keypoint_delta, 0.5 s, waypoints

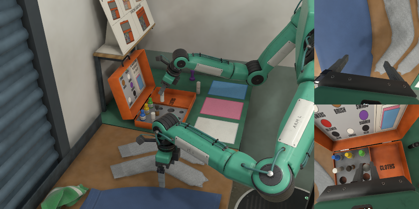R -1 874 1432, -42 90 14, 32 0 95, 20. L 11 885 887, 0 100 0, 32 0 95, 110. Base. Camera 999, -2 55 83, 100 3 0

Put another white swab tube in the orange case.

R492528484502501504499501495 L500500500 B500500500
